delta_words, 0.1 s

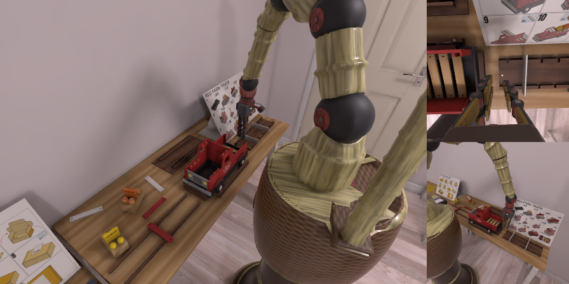R 165 697 1004, -1 100 -1, 56 1 83, 22. Base. Camera 799, 1 60 80, 100 -1 0

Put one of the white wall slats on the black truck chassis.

R right 30 down 28 away 40 tipaway 1 B500500500
